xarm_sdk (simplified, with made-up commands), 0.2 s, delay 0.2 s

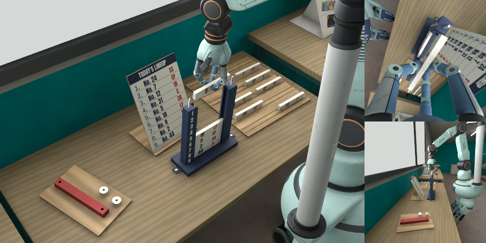R 355 127 297, -1 0 -100, 100 3 -1, 8, tips 0 -16 147, 9 6 144, -7 6 144. Base. Camera -317 796 1036, 55 -47 -69, -62 -78 3
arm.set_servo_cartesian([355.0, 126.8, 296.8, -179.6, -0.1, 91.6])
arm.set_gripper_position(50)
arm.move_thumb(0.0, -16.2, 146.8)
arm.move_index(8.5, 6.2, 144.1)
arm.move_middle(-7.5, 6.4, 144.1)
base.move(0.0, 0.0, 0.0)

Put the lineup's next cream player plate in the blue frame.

arm.set_servo_cartesian([355.2, 127.7, 286.9, -179.8, -0.4, 91.6])
arm.set_gripper_position(0)
arm.move_thumb(0.0, -0.2, 138.8)
arm.move_index(9.4, -2.9, 142.0)
arm.move_middle(-8.2, -3.7, 141.9)
